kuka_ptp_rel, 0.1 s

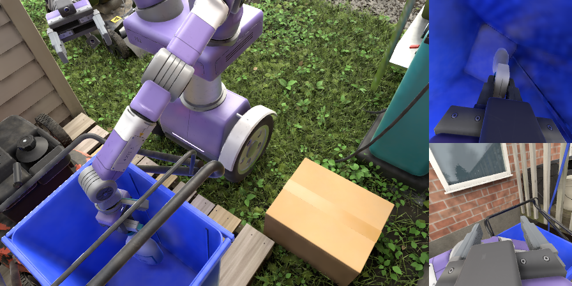R joints -34 27 -16 126 -54 -59 23, 449 131 962, 43 90 0, 90 -43 -6, 82. L joints 15 87 14 42 -44 53 -57, 607 213 479, 2 2 -100, -94 -34 -3, 28. Torso joints 20. Camera 707 697 1362, -43 -41 -80, -61 79 -7

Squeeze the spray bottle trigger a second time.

L: PTP_REL {A1 -0.13, A2 2.25, A3 -0.22, A4 -2.32, A5 -0.16, A6 -0.26, A7 -0.92}
L: GRIP(0.2)
